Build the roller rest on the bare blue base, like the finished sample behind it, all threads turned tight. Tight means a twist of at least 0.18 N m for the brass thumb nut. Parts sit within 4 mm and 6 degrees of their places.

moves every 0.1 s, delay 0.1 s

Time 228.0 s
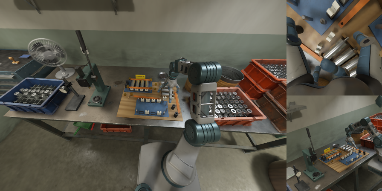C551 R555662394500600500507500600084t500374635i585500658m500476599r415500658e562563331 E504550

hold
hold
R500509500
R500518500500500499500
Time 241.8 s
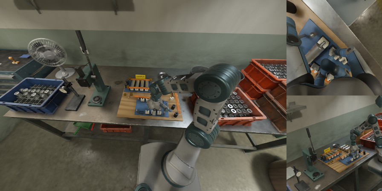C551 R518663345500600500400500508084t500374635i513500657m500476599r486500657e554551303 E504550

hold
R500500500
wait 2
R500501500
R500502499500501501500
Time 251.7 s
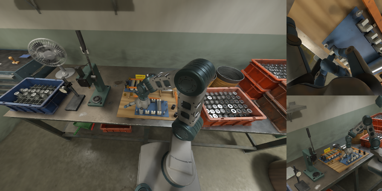C551 R494663347491600500599509492084t500374635i514500657m500476599r486500657e539550309 E504550

hold
R500500500
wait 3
R500501500502501500500
R500501500503501500500
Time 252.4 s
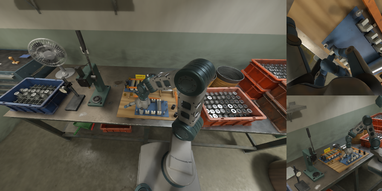C551 R495664347491600501599509491084t500374635i514500657m500476599r486500657e539550309 E504550

R500502500502501500500
R500504499
R500506499
R500507500
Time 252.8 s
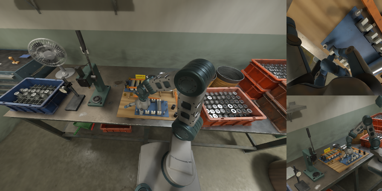C551 R494665347491600503599509491084t500374635i514500657m500476599r486500657e539550309 E504550

hold
hold
hold
Ri506500499r494500499
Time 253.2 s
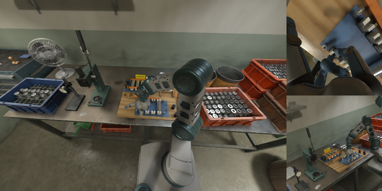C551 R495666347491600503599509491084t500374635i514500657m500476599r486500657e538551310 E504550

Ri508500500r492500500
Ri517500505r486500503
Ri519500506r481500506
Ri520500505r480500505
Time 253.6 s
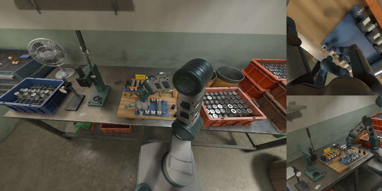C551 R495666347491600503599509491084t500374635i524500659m500476599r477500658e538551310 E504550

Ri520500504r480500504
Ri520500503r480500503
Ri521500501r480500501
Ri518500500r479500501
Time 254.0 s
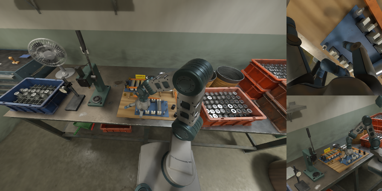C551 R495666347491600503599509491084t500374635i548500664m500476599r453500663e538551310 E504550

Ri516500498r481500499
Ri515500498r483500498
Ri514500497r486500497
R501498500i514500496r486500496
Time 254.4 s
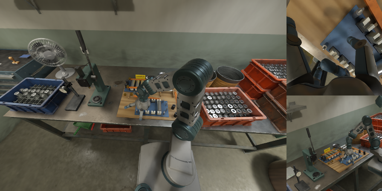C551 R495666347491600503599509491084t500374635i567500663m500476599r432500663e538551310 E504550

R502486502500497500500i514500496r486500496
R506474506500493499500i512500496r489500496
R519473519501486499500
R533480534501479498500
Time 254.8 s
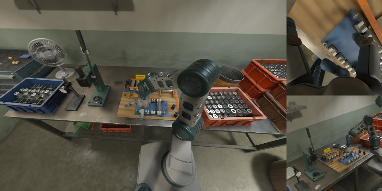C550 R498658351492600503600508502084t500374635i583500658m500476599r416500658e543549307 E504550

R543490543501472498500
R545497545502468497500
R544500544502466497500
R543501543502465497500
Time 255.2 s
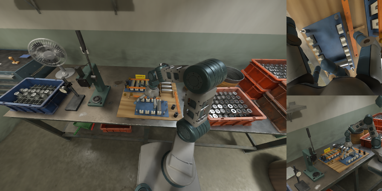C551 R514655367494600502592505540084t500374635i585500658m500476599r415500657e548551311 E504550

R542501542501464497500
R542500542501464497500
R542500543501465498500
R544500544501466498500
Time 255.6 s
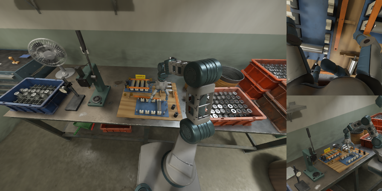C551 R535655387497600500554502584084t500374635i585500658m500476599r415500657e554557325 E504550

R545500544501468498500
R543502543501471498500
R534512535501477498500e512525526
R523521524501484498500
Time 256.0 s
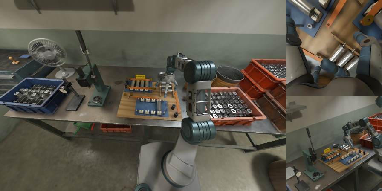C551 R551656403499600499518501598084t500374635i585500658m500476599r415500657e558564335 E504550

R511517511501491499500
R501508504
R498502501
R499501500
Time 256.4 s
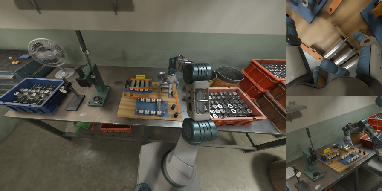C551 R556662407500600500507500600084t500374635i585500658m500476599r415500657e561571341 E504550

hold
hold
hold
R499510500
R499519500
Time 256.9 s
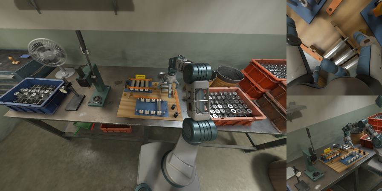C551 R556662408500600500507500600084t500374635i585500658m500476599r415500657e560571341 E504550

R499520499500501500500
R500515499
R500508500
hold
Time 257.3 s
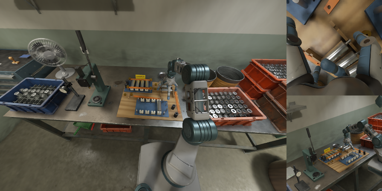C551 R555670407500600500508500600084t500374635i585500658m500476599r415500657e560573343 E504550

hold
hold
hold
Ri493500500r508500500
Ri480500504r520500504
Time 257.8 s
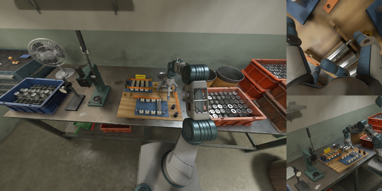C551 R555670407500600500508500600084t500374635i584500658m500476599r416500657e560573343 E504550

Ri480500503r520500503
Ri480500502r520500502
Ri480500502r520500502
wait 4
R500487500
